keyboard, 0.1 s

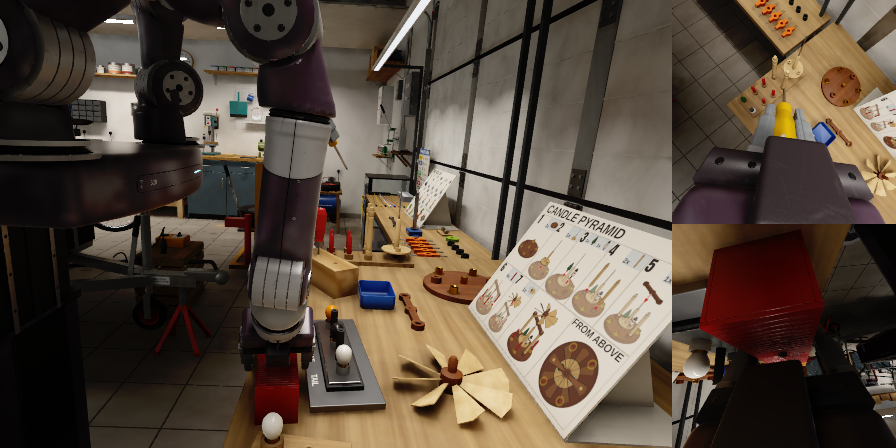R -75 347 570, -8 81 58, -99 0 -14, 76. L -18 4 1088, 47 78 40, 65 0 -76, 27. Base. Camera 386, 1 22 98, 100 -5 0

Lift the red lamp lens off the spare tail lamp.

R> r14 L> x27
